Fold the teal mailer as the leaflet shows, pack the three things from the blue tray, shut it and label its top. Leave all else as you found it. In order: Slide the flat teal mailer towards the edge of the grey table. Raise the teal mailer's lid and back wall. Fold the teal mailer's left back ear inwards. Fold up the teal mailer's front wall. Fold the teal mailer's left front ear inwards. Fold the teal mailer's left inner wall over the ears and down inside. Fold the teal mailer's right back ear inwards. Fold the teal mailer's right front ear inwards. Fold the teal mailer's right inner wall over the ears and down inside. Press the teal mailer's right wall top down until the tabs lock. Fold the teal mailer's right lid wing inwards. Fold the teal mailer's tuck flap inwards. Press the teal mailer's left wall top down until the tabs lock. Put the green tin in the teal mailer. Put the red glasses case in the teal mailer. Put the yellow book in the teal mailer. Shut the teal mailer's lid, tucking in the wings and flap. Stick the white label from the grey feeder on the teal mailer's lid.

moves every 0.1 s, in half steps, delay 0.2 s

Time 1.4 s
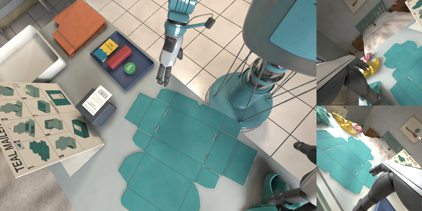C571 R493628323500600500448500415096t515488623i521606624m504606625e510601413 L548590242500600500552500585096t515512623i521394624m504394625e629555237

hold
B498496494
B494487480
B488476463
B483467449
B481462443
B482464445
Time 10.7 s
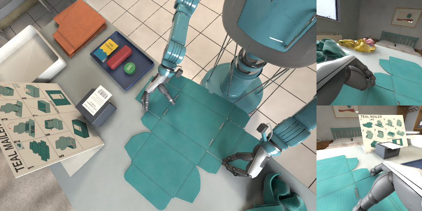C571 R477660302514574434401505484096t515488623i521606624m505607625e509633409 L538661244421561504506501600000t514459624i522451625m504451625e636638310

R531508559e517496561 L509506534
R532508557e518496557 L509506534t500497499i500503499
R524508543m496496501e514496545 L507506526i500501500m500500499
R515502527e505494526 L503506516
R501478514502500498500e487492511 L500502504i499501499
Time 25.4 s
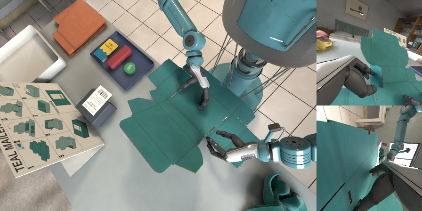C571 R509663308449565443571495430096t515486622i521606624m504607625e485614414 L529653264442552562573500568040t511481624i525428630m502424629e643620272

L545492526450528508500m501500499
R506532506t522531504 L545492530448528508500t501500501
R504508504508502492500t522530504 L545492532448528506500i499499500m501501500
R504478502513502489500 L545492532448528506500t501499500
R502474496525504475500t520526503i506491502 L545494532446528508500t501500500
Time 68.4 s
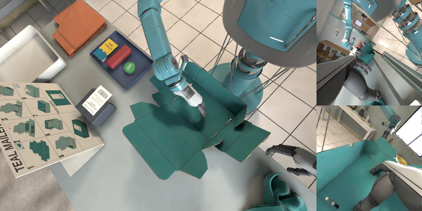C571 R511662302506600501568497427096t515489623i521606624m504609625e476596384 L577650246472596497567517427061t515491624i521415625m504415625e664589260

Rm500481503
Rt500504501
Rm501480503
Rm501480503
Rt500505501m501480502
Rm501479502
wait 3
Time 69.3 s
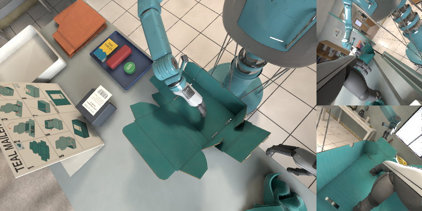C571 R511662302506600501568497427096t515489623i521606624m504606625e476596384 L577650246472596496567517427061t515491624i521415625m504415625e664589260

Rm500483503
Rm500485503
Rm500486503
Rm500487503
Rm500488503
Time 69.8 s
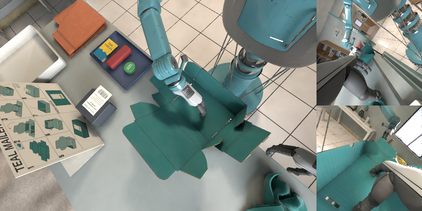C571 R511662302507600501568496427096t515489622i521606624m505602626e476596384 L577650246472596496567517427061t515491624i521415625m504415625e664589260

Rm500489502e512522501
Re520540505
Rm500490502e528554509
Rm499491502e532558509
Rm499492502e536556508
Re538554506
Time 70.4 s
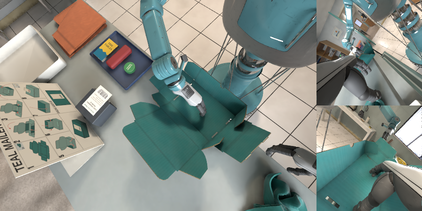C571 R511662302507600501568496427096t515490622i521606624m505603626e479601386 L577650246472596496567517427061t515491624i521415625m504415625e664589260

Rm500493502e542554504
Rm500494502e546554502
Re542544500
Rm500495502
hold
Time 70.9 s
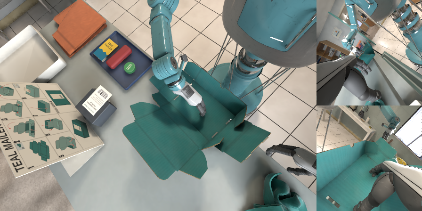C571 R511662302507600501568496427096t515490623i521606624m504603626e487614388 L577650246472596496567517427061t515491624i521415625m504415625e664589260

Rt501503501m500496502
hold
Rm500497501
Rm500498501
hold
R497524512m500499501
R493492516508504498500t502503501
R479464523504512490500
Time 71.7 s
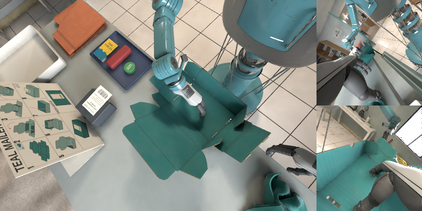C571 R511662302506600501568497427096t515491623i521606624m504604625e489616388 L577650246472596496567517427061t515491624i521415625m504415625e664589260

R452448538499530478500t501497500m501498501
R427456559495544466500t499495499m500502499
R415466566492552462500m500503499
R413468568492554460500
R415468568492554460500
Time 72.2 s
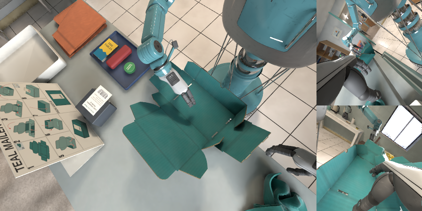C571 R500653312524597497547485413096t516490623i521606624m504604626e486615401 L577650246472596497567517427061t515491624i521415625m504415625e664589260

R419472565492554462500t500499500
R426484553492554462500
R434498539492552460500
R443516522492552460500 L500502500
R452528508492552462500
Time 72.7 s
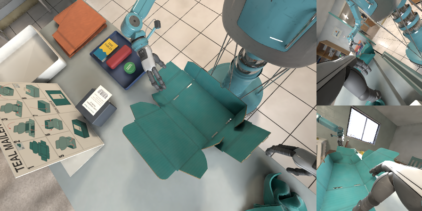C571 R480646327549582471493470405096t515488623i521606624m504606626e487613426 L577650246472596497567517427061t515491624i521415625m504415625e664589260

R456534502492554462500
R458536504492554462500
R458536504492552462500
R470534495493548466500
R509530470495534476500
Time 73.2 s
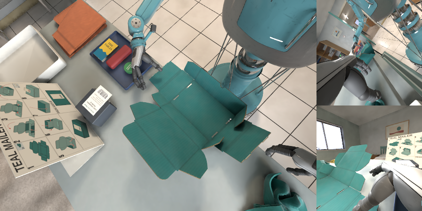C571 R468652329553559439440476424096t515488623i521606624m504606626e497619433 L577650246472596497567517427061t515491624i521415625m504415625e664589260

R544526448497518488500e515516487
R559524443e505514480
R552524452e507514476
R535532472e519520477
R517536489e525520481
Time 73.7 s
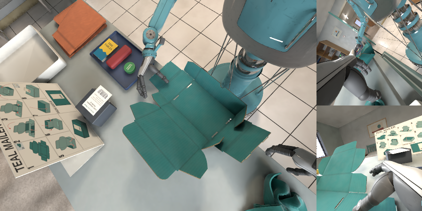C571 R474659318547549427422484439096t515488623i521606624m504606626e502624431 L577650246472596497567517427061t515491624i521415625m504415625e664589260

R508528500e517514489
Rt491501500e510508496
Rt489500500
Rt487500500
Rt486500500
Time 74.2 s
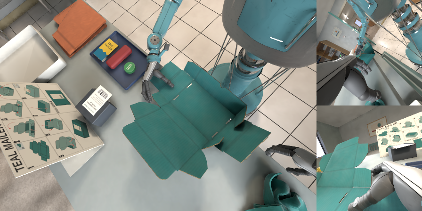C571 R477663316548549427422485439096t527488623i521606624m504606626e505627427 L577650246472596497567517427061t515491624i521415625m504415625e664589260

Rt484500499
Rt483500499
R504508498502494506500t478500498
R506508494504486508500t477501498
R506510492504480510500t475501498
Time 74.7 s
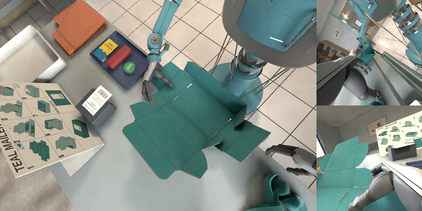C571 R477663316548548427422486439096t526488623i521606624m504606626e505627427 L577650246472596497567517427061t515491624i521415625m504415625e664589260

R506510492503476512500t474501497
R508510492503476514500
R508512494501476514500t477500497
R508512496501476514500t475501497
R508512496499476514500t476500497
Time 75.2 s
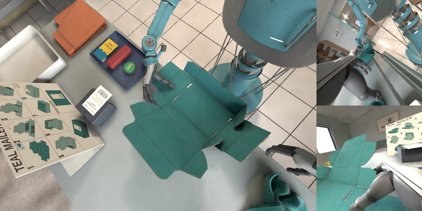C571 R479662313558553438434485426096t523488623i521606624m504606626e501626422 L577650246472596497567517427061t515491624i521415625m504415625e664589260

R508512496497476516500
R508512498497476516500t477499496
R508512500495476518500t479498497
R510510500493478518500t476498496i501499500
R512508501491474520500
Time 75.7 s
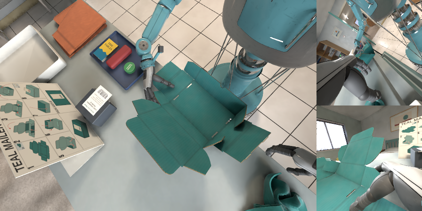C571 R481661311564558450450482415096t523489624i521606624m504606626e497625416 L577650246472596497567517427061t515491624i521415625m504415625e664589260

R514508499487468521500t477497496i501500500
R516508501483466521500t477496496
R516506503481466521500t477495495
R514506507477470521500t477495495
R512506511473476517500t478493495i500499500
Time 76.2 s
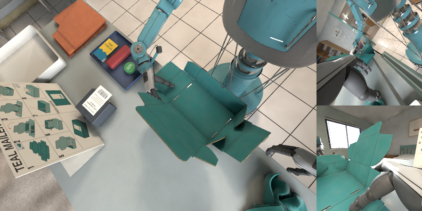C571 R485660310567562460473470408096t524490624i522606624m504606626e496624410 L577650246472596497567517427061t515491624i521415625m504415625e664589260

R509506512469482515500t476492494
R507506512467482515500t477491494
R506508510474486511500t478489494
Rt481488493i501499500
Rt479487493i501498501
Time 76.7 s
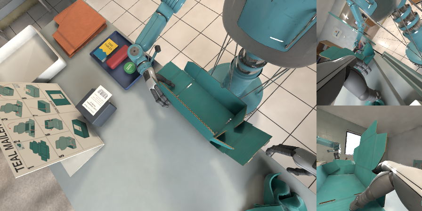C571 R488657311568561459492450414096t525492624i521605624m504606626e496625405 L577650246472596497567517427061t515491624i521415625m504415625e664589260

Rt480486492i501496501
Rt480485492i500495502
Rt484484492i500494502 L494500498
R500518508t482484492i500494502 L482500491500502500500
Rt486484491 L471500483500506500500
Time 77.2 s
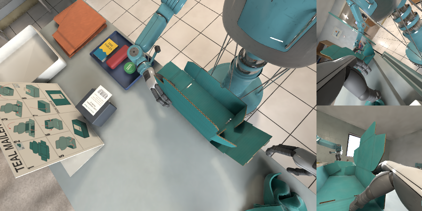C571 R488656311568560458493448415096t525491624i521603625m504606626e497625404 L577650246472596497567517427061t515491624i521415625m504415625e664589260

Rt484483491i501495501 L465500480500506500500
Rt485483491 L465496484500506500500
Rt484483491 L466482507
Rt485483491i500498500 L465466526
R502518510i500497501 L462460538
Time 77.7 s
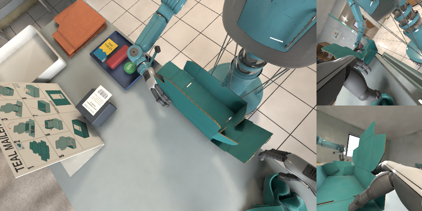C571 R488656311568560458493447415096t526489623i521598626m504606626e497625404 L570650242472596498563517424061t515491624i521415625m504415625e657595258

Rt483483492i500498501 L460464542
Rt486483492 L458470544
Rt485483492i500498500 L456476546
L454482548e476506493
Rt484483492i500499500 L454490550
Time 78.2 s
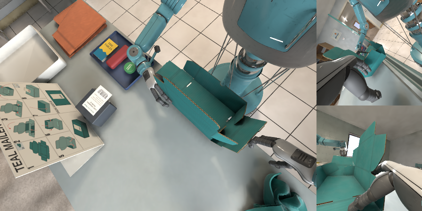C571 R487656311568560458494447415096t526487623i521597627m504606626e497625404 L560640253472596498563517424061t515491624i521415625m504416625e653595257

L454496548
Rt482489494i501499501 L454502548500500500500
Rt481492495i502499500 L458502544496500502500m500496500
Rt480494496 L464500540494500504500
Rt479497498i503498500 L469504533m500496500
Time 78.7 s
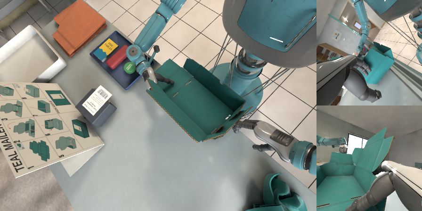C571 R487656311568560458493449415096t529478619i519599626m504606626e496625404 L549638265471596498563518425059t515491624i521415625m504418625e646598256

Rt479498499i502499501 L473514527m500496500
Rt479499499i501498501 L477520521502502502500m500494501
Rt478501499i501499500 L483524517506502504500
Rt477503500 L487526513m500494501
Rt476504500i501500500 L489524512502502502500
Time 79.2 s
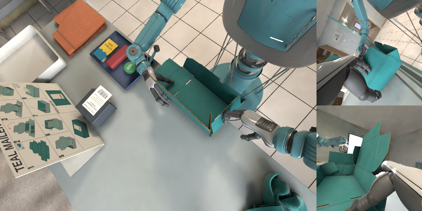C571 R487656312568561459494449414096t528479620i521598626m504606626e496625404 L542640272467595497562519424060t515491624i521415625m504417625e641602257

Rt478505501i501498501 L492520508
Rt477506501 Li500496500
Rt476507501i501498500 L498514502500500496500i500495500
Rt476508501 Li501494500
Rt476509502 Li501493501m501498500
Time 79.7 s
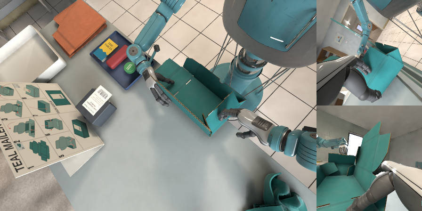C571 R487656312569561460494450414096t528480620i521599626m504606626e496625404 L541642274465594500561523424059t515491624i521419625m504414625e640604258

Rt476510502i501497501
Rt476511502i500495502 Li501493501m501499500
Rt477511502 Li501492500
Rt476511502i501496501 Lm500502500
Rt475510500 Li502492500
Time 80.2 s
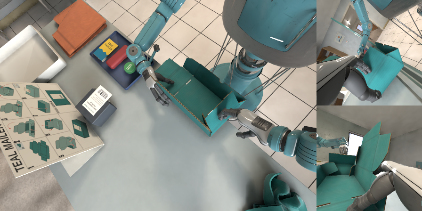C571 R487656312568561460494450414096t527483622i521599626m504606626e496624405 L541642274465594500561523425061t515491624i520418625m505413625e640604258

Ri501498500 Li502491500m499502500
R506520500 L498512502
R506524500t476509500 L496510506i502491500
R506526498t475509500 L494508508498498498500i502491500m500501500
Ri502497501 L492508510i502490500
